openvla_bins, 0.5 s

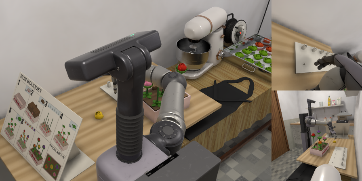R -89 -21 1574, -1 80 59, 12 -59 80, 67, tips 13 -1 105, 20 79 106, 5 78 106, -9 34 55. Base. Camera 1167, 2 -80 -59

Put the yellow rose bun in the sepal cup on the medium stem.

82 188 109 129 96 104 211 128 128 128 128 128 128 128 128 128 128 128 128 128 128 128
